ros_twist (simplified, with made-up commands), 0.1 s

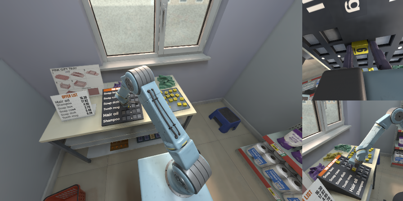R 601 258 66, 25 0 -97, 97 0 25, 38. Camera 18 168 732, 67 -14 -73, -21 -98 0

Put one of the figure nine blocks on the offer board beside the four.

twist: {linear: {x: 0.000, y: 0.000, z: 0.000}, angular: {x: 0.00, y: 0.00, z: 0.00}}
gripper: {position: 0.048}
